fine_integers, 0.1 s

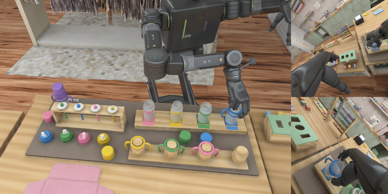R 521 6 125, 0 0 -100, 100 3 0, 68, tips 15 5 124, 24 88 125, 6 88 126, -10 40 62, -22 40 57. L 375 245 351, 0 0 -100, -100 0 0, 96, tips 15 12 123, 21 -106 124, 4 -106 125, -13 -107 122, -28 -104 102. Base. Camera 1028 -556 855, -67 20 -71, 30 95 -1
52107,598,12475,21878,22493,46,6763,1512,519,12450,2400,8769,12534,596,8795,12557,-960,3995,6221,-2152,3966,5673,37453,24540,35059,22199,-22185,-27,9600,1505,1200,12308,2108,-10567,12423,399,-10621,12529,-1252,-10690,12154,-2813,-10438,10221,0,0,0

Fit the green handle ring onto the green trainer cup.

52105,598,12482,21877,22492,45,6780,1519,533,12453,2395,8718,12532,591,8784,12558,-960,3992,6529,-2138,3947,5946,37439,24537,35064,22207,-22195,-48,9600,1505,1200,12308,2108,-10565,12424,399,-10619,12530,-1252,-10690,12154,-2813,-10437,10222,0,-1,3
